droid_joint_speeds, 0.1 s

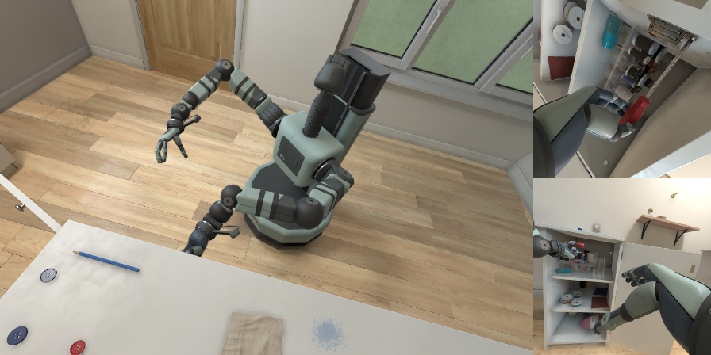R joints 144 59 26 105 -13 -19 -29, 549 -181 634, 11 79 -60, 88 20 43, 81, tips 13 -10 103, 18 89 104, 3 90 105, -11 90 102. L joints 114 20 69 79 66 60 162, 703 218 688, 78 33 53, -47 -26 84, 17, tips 10 -24 104, 20 -52 105, 5 -53 105, -8 -32 49. Torso joints 213. Camera 716 444 1333, -46 -43 -78, -80 57 17

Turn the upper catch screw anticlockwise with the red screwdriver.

[0.02, 0.00, 0.00, -0.01, 0.01, -0.01, 0.01, 0.00, 0.000, 0.000, 0.000, 0.000, 0.000, 0.000, 0.000, 0.000, 0.000, 0.000, 0.000, 0.000, -0.01, 0.01, -0.73, 0.16, -1.19, 0.78, -0.60, 0.98, 0.000, 0.000, 0.000, 0.000, 0.000, 0.000, 0.000, 0.000, 0.000, 0.000, 0.000, 0.000, -0.009]
